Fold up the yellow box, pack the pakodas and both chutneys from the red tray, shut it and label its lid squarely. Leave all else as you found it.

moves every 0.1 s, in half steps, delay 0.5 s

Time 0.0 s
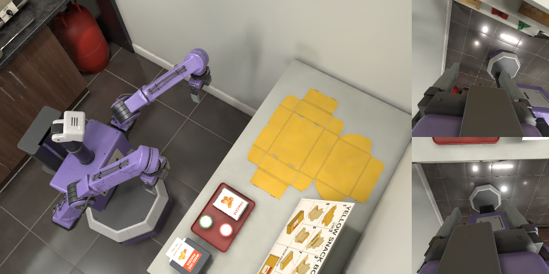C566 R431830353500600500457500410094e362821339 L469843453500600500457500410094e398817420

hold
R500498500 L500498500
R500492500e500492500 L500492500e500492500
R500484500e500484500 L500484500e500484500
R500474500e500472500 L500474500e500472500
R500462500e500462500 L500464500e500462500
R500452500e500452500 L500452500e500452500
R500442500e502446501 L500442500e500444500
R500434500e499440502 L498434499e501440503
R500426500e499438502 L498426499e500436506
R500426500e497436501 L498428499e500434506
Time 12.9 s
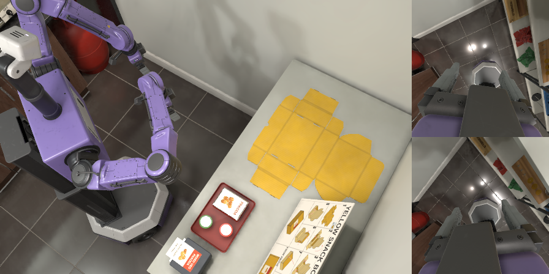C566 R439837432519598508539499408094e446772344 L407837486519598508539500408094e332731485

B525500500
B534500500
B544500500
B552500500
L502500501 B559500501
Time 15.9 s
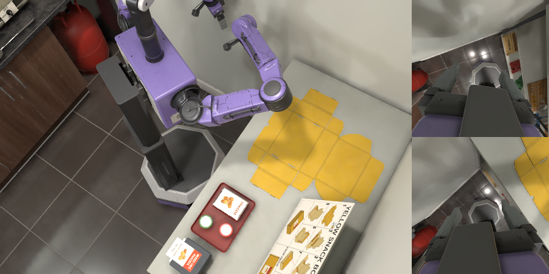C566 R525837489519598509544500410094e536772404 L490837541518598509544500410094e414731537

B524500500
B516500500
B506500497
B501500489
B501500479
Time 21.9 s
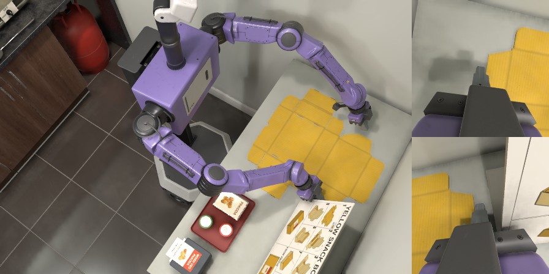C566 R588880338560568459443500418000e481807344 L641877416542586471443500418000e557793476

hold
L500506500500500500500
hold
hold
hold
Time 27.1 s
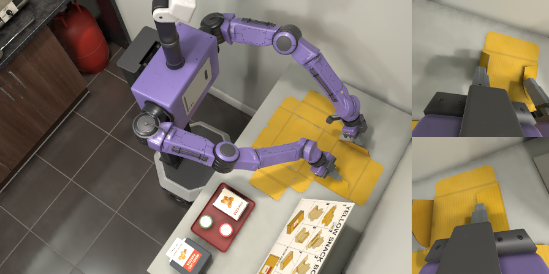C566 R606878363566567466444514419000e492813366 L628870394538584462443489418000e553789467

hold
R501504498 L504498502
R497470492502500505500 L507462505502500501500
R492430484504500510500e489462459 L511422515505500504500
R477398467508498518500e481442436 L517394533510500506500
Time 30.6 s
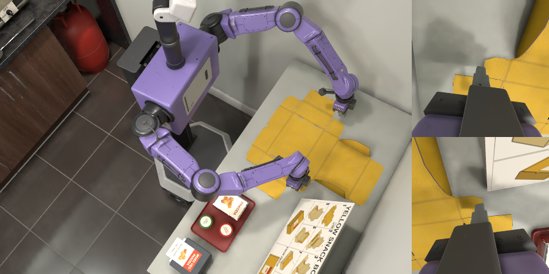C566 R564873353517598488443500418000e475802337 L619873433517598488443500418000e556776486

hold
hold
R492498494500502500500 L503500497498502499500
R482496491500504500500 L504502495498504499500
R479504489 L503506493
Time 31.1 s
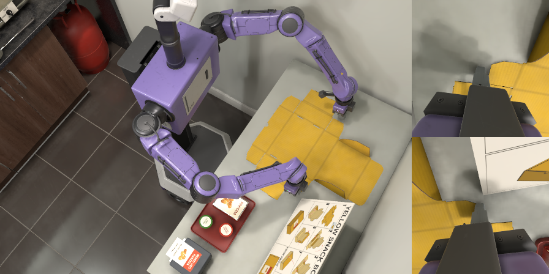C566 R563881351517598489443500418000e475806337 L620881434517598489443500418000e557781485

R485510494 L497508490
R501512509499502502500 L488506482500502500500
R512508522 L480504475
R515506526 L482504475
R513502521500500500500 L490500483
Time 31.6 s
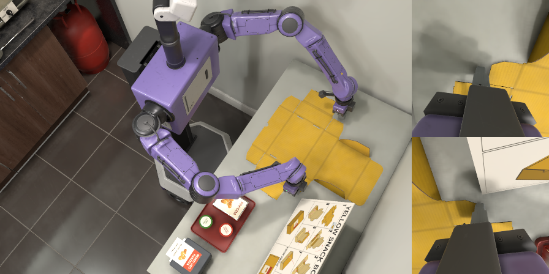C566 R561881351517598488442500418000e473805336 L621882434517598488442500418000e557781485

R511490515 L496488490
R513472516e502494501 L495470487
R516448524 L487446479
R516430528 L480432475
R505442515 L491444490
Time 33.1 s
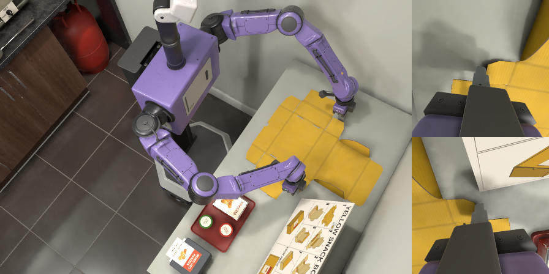C566 R560880351516598488441500419000e473804336 L620879432517598488441500419000e557780485

hold
hold
R504500510500502500500 L492500488
R509498519e511506511 L486498477500502500500
R512486522e513500512 L485488474
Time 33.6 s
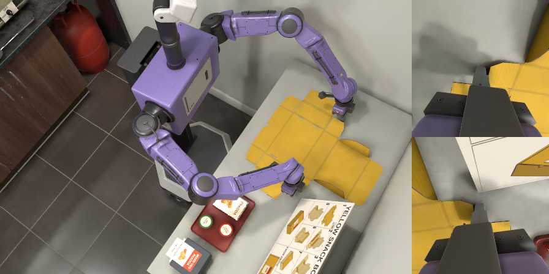C566 R560882350516598488441500419000e473805336 L620882432517598488441500419000e557782485

R511468520e510492508 L488474478
R515448526e513480510 L486458477
R522434535e516472513 L482452475
R531436545503500497500e524472521 L482458475
R538446555506500496500e530478527 L486472481
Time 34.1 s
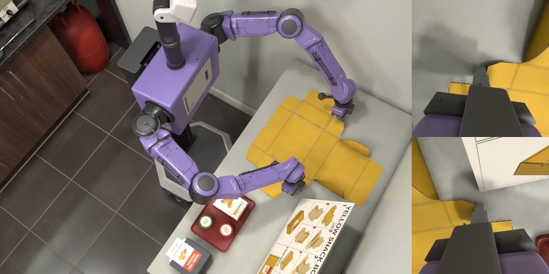C566 R561882352516598488441500419000e474805336 L619882431517598488441500419000e557781484

R547460565509498495500e533490535 L491484485
R553476571512498492500e534500538 L493492491e497494501
R556490573513500490500e534510542 L498490495
R554508574513500488500e534518544 L497492497
R550526573513500490500e534528549 L497490497
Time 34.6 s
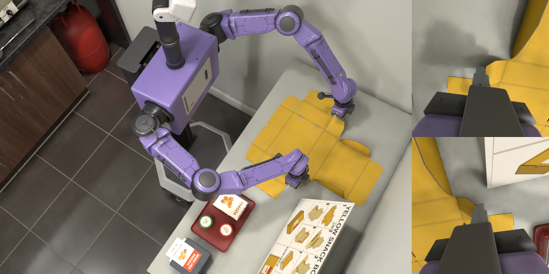C566 R564872356516598487440500420000e476801338 L617874427517598488441501420000e556776483

R546546567512500492500e533536552 L495492496
R537560552e524540547 L495494496
R527564539504500495500 L496494494
R516554524 L495492491
R510540513 L489488485
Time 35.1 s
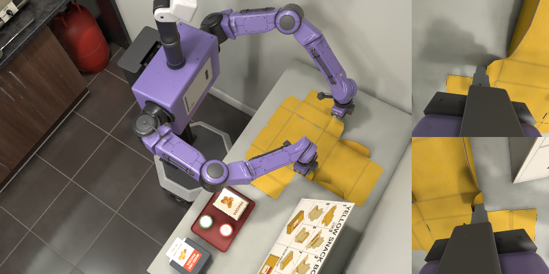C566 R575869371522597495441509420000e484802347 L616871426517598487441500420000e555774483

R504524506 L479480472497500503500
R500518500 L468476457493500506500
L456484439490500509500
R500518500 L448498427487500510500
L444520421485500511500
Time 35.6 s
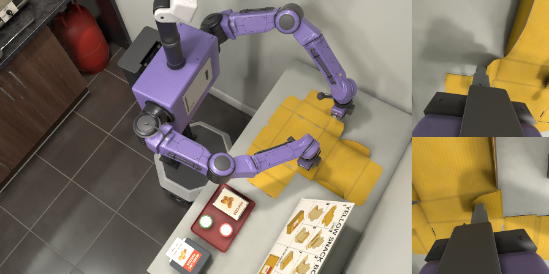C566 R580879378524597498441513420000e488808354 L615870425517598487441500420000e555774483

L444540421485500511500
L455562432
L466572447493500506500
L478566465
L489550480
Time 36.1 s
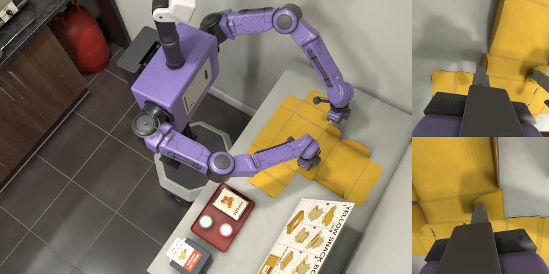C566 R580880379525597498441514421000e489808355 L607867416513598482441494420000e553772480

L496530490
hold
hold
R500510500 L503502499
R495474496 L505466504e501480518
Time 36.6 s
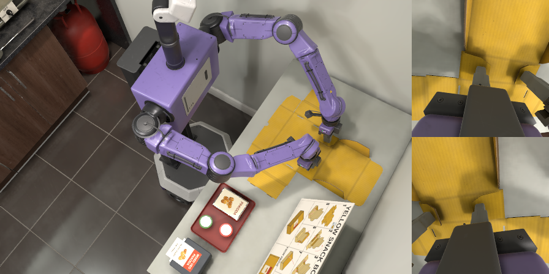C566 R580880379525597498441514421000e489808355 L599879404509597477441486420000e553779473

R489430491501500503500 L508422512502500501500
R479388483500500506500e483446463 L513384527504500500500
R463368478498500510500 L510370543509500499500
R430392469497500512500 L506396576513500501500
R403426462497500514500 L507432604514500502500
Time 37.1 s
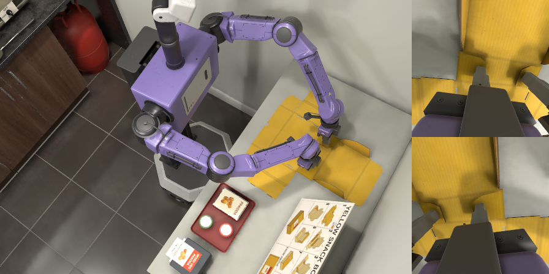C566 R580880379525597498441514420000e489808355 L599879404509597477441486420000e553779473

R379464459496500516500e427462414 L501470630514500502500
R363488465496500516500e420470415 L492494640514500502500
R355508486496498516500e421484424 L468512640514500502500
R352522506496500516500e428484438 L447524634514500502500
R355534527498500516500e443492455 L429536626516500502500
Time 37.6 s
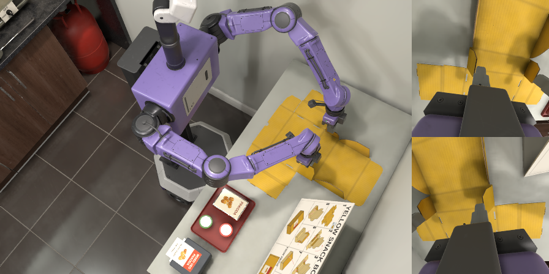C566 R574861375521598498440511420000e486799349 L601860411509598481441490420000e551769479

R359540537498500516500e452492465 L420542621516502502500
R359544544498500516500e459498472 L417544617516502502500
R361544544498500516500e462500476 L416546615514500502500e473466539
R368556543496500516500e471510482 L420556610514500502500e482476523
R382570536496500516500e481520488 L429570598514500502500e494490504
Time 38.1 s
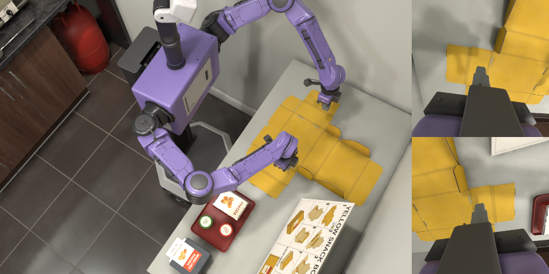C566 R546861372512599495440503420000e469793332 L596861439509599490441497419000e548757497

R414578525e492532492 L451576571
R450578512499500508500 L474578543508500501500
R477564503 L488564519
R494550504 L494550504
R508530516 L486530486
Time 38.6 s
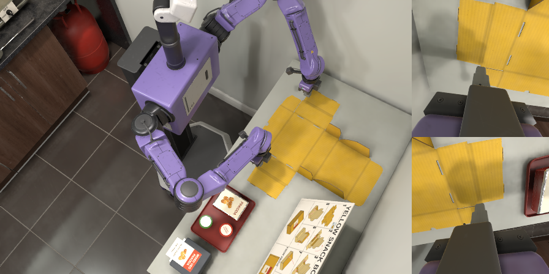C566 R523869379503600493440496420000e463793328 L582869458508600499441504419000e543752503

R520514530 L476514473
R520506530 L479506472
R515502521 L486500481
R512490513e508500506 L492488488499500502500
R513472516e504494502 L493472486
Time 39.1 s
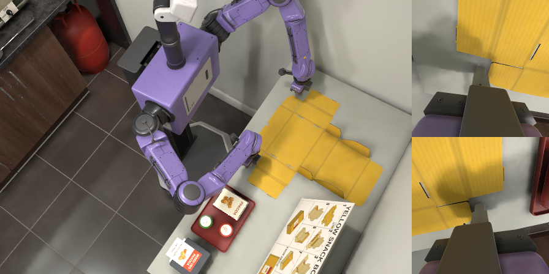C566 R515882382498600492440493420000e462799327 L577882465507600503441507420000e546754498

R519448523e505480504 L487448479e485488520
R517430527e507468505 L482432475e470466535
R506442511 L489446489e479476541
R489476489 L504476510e495498543
R483526478 L515528521e519524523
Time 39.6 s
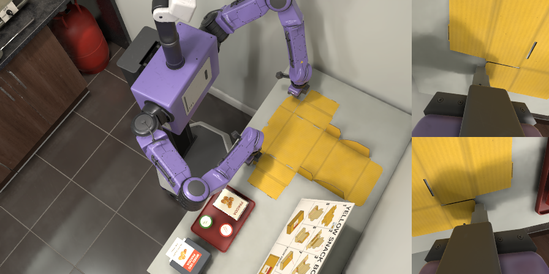C566 R516882384497600491441491420000e467799330 L575882463508600505441509420000e546754493

R486562477 L519564521e534542497
R489564485 L510564513
L504542506
hold
L499504502
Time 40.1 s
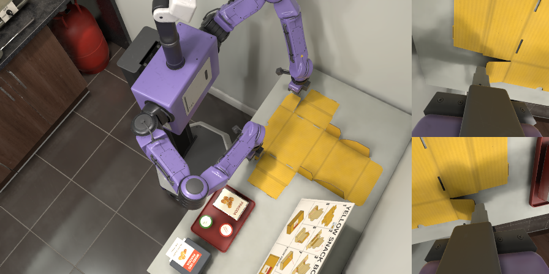C566 R517874386498600491440492420000e467795330 L574873462508600504441508420000e542750498

hold
hold
hold
hold
hold
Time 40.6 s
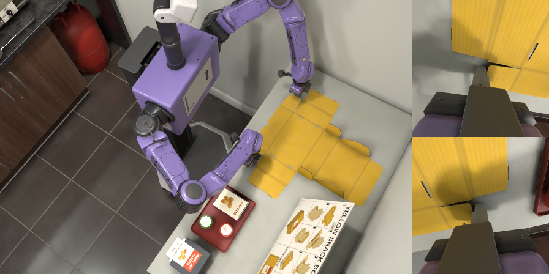C566 R516882383498600492440493420000e464800328 L576882464507600503441507420000e546755497

R510500513 L493500491
R516498524 L488500482
R519486527 L487488479
R517468522 L490470483
R519446527e518474514 L485454479
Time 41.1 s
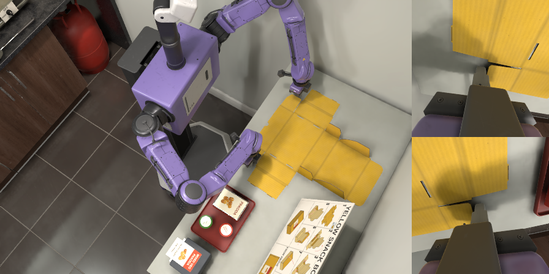C566 R516882383499600492440493420000e464800328 L576882464507600503441507420000e546755497

R525434534e520468515 L482448475
R531436545505500498500e526474521 L484458476e481478514
R538448555509500495500e531482526 L487470479
R546464562512500492500e531494526 L491484485
R551478571515500489500e531504526 L494490489
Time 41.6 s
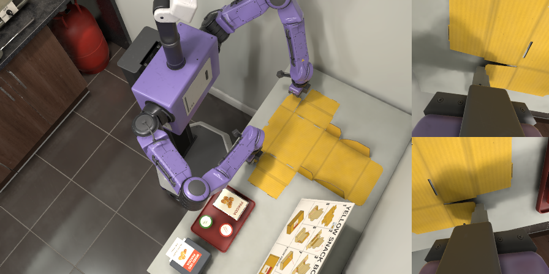C566 R518880386498600491440492420000e467798330 L575880463508600504441508420000e545754495

R555492572519500486500e528520522 L496492494
R554506574521500485500e529532525 L495490496
R551528571519500484500e528542527 L495490496
R547548565517500485500e527552528
R539560553 L498494495
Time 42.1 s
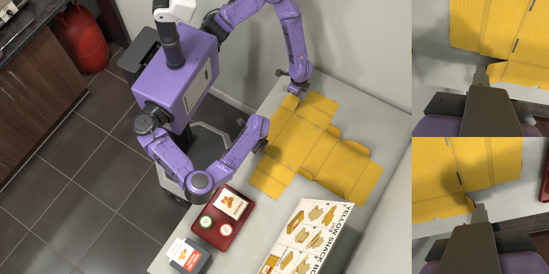C566 R524869394500600495440496420000e471793334 L572873459507600504441507420000e542749497

R529564540507500494500 L498494495
R518554525 L495492491
R508540512 L490488487
R502524505 L479482472494500504500
R499518502 L468480457491500507500
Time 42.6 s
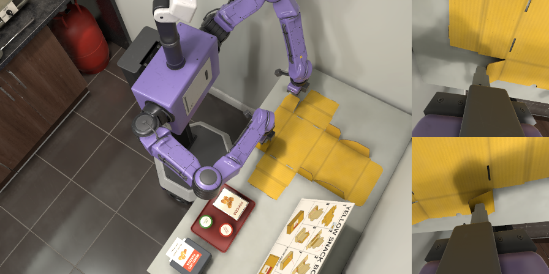C566 R534873407509599507440511420000e477799339 L572871458507600503441507420000e541749498

L455488441484502513500
L448500427481502516500
R500518500 L444522421478500517500e525530502
L444540421478500517500e533542488
L452560433482500512500
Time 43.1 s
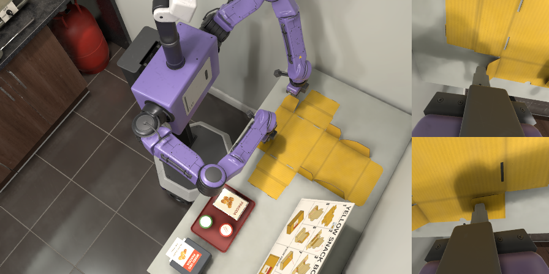C566 R537880411511599509441514421000e481804343 L570869456507600502441506420000e540747497

L465570449490500509500
L477564467
L489548480
L495530491
hold
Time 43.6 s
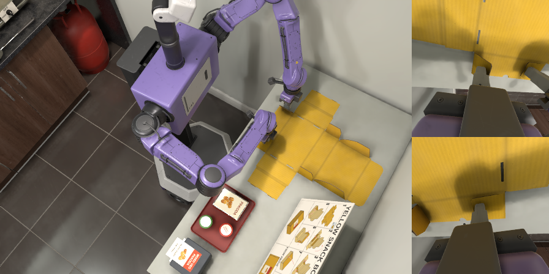C566 R537880411511599509441514421000e480805343 L560871442497599490441490420000e542750497

hold
R500512500 L503502499
R494476498e496488494 L508468497501500498500
R489436495497500501500e491464485 L518426494502500494500
R482394492e486438481 L528392484504500491500e469460528
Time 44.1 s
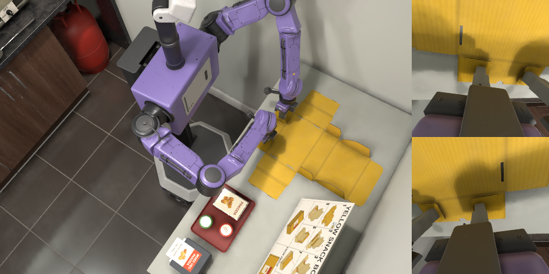C566 R537880411511599509441514421000e480805343 L555880437495599487441486421000e547756489

R467374491e481424477 L532382470506500490540e461450525
R438398494496500500500e471432471 L539414442506500490540
R410438498e465452468 L551456413506500490540
R390488494 L555502393506500492540
R391524487497500503500 L555536388506500492540
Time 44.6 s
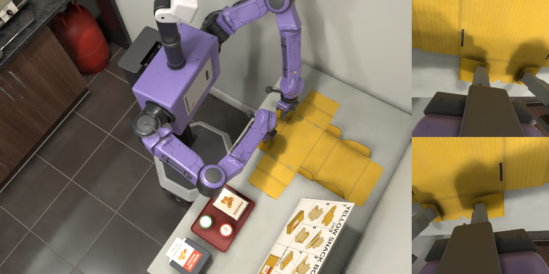C566 R536876411511599509440513421000e480804342 L557875436496599487441487420000e545755490

R416546478 L541572406506500492523
R449552477497500503500e475526477 L527594429504500491500
R478540480e486526488 L515582459503500493500
R494526489e495518496 L508554480
hold
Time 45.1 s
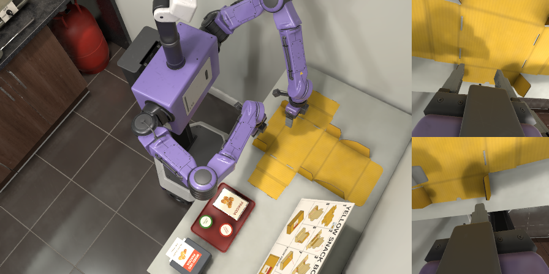C566 R523862410511599507441512420000e475792337 L566863423502600492440495420082e542750487

hold
hold
hold
hold
hold
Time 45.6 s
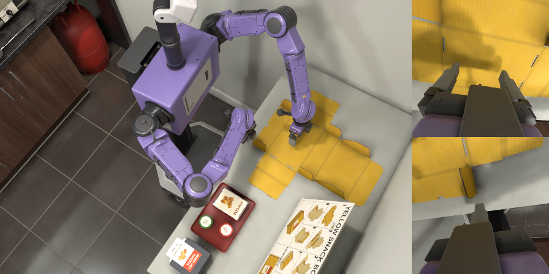C566 R515869407510599505440510420000e470796332 L570877412507600495440500420094e544762469

R515498511501500498500 L500516500
R525498519 L500530500
R527498520 L500540500
R519498512 L500538500
R520496498 L500532500
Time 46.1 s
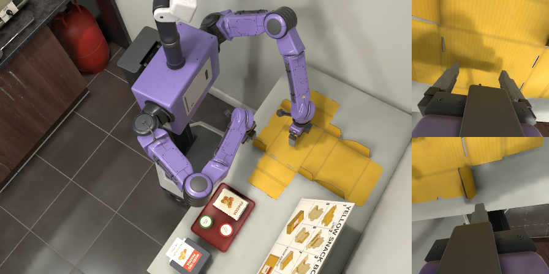C566 R515870407510599505440510420000e470796332 L570877412507600495440500420094e544762469

R523492486 L498524499
R537480474e492498492 L498524499
R549468464e490494492
R562464454e492490494
R571466447e493490495
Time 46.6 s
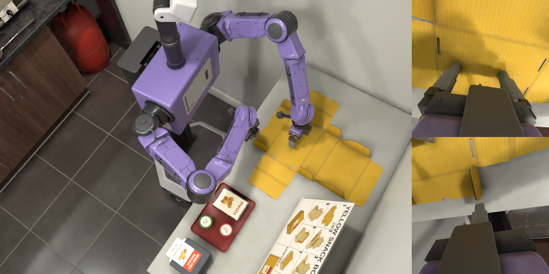C566 R518869409511599505440511420000e473795335 L571882412507600495440500420093e545765466

R579482439e498498499
R585496435e502508501
R582514438e508520506
R573528444
R564534450
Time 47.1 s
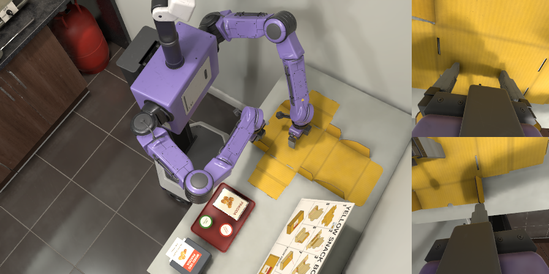C566 R525864405511599506441511420000e472794334 L571882412508600494440500420093e545765466

R554536457
R538532470
R525520480
R527482476496500498500e505496504
R542446466493500497500e506476507
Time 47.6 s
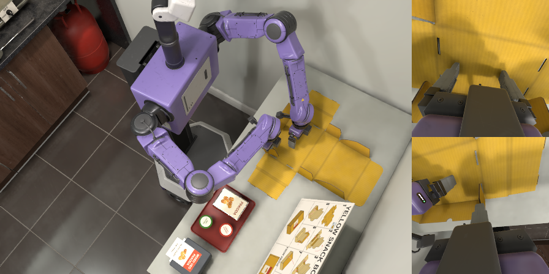C566 R540863393511599506440511420000e473796335 L571882412508600494440500420093e545765466

R573434444489500495500e514474514
R598448426487500495500e529480529
R616472413487500495500e540496540
R622492408487500495500e547510549
R626498405487500495500e553514561
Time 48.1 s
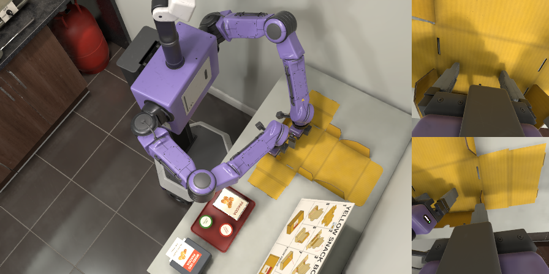C566 R546863388511599504440510420000e474796336 L571882412507600495440500420093e545765466

R625508407488502493500e557522571
R612534416488502493500e555534577 Le501512492
R594564430486502492500
R565584453486500492500
R540584471486500492500
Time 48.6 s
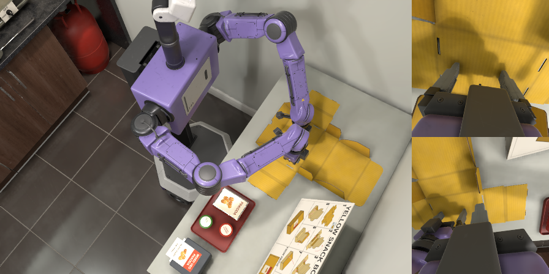C566 R563856375514599497441506420000e479794341 L571882412507600495440500420093e545765466

R521562487
hold
hold
hold
hold
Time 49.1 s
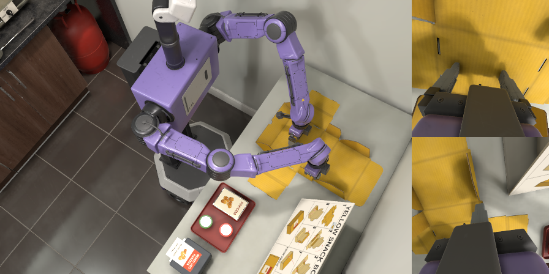C566 R582865361518598488440502420000e490802356 L571882412507600495440500420093e545765466

hold
hold
hold
R503506497
R506508496
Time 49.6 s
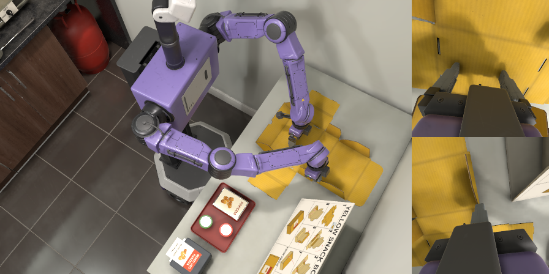C566 R583870361520597486440501420000e490804357 L571882412507600495440500420093e545765466

hold
R506506496
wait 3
R493498506498500499500
R483490515495500496500
R471476523493500491500e469476444
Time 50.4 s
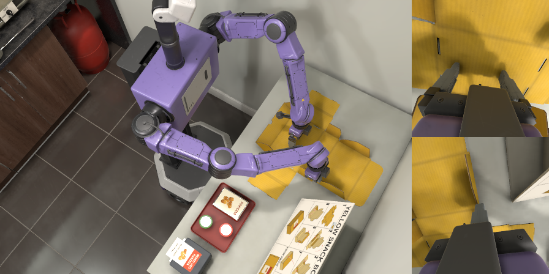C566 R583870360520597486440501420000e490804357 L571882412507600495440500420093e545765466

R463466526489500485500
R454462533486500481500
R444466542484500481500
R436476550484500481500e461462452 L498524499
R432490554486500481500e465472460
R430504554486500481500
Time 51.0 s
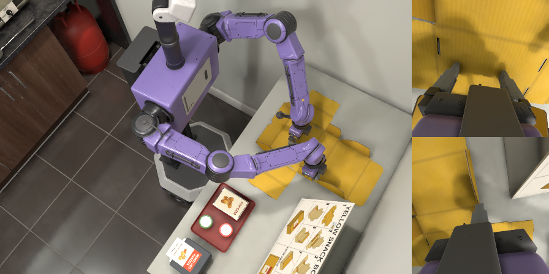C566 R580867363524595482440500420000e487801351 L571882412507600495440500420093e545765466

R434518551486500481500
R441528545486500481500
R447538539487500484500 L498518499500498500460
R459544531490500487500e502510501 L495484502497498497460
R469546524491500490500e505518504 L493446506493498491460e473442524
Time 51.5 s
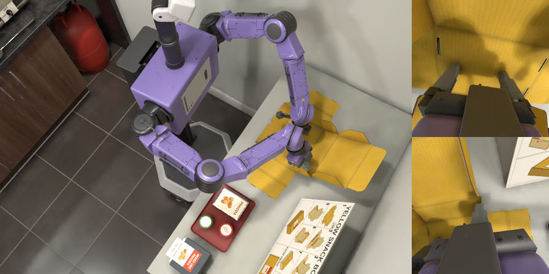C566 R568860371539588472440501420000e480793342 L571882412507600495440500420093e545765466

R482540512494500493500 L494406515488500487460
L490380529487500484460
L486384555487500484476
L484398580487500484500
L489420601489500485500
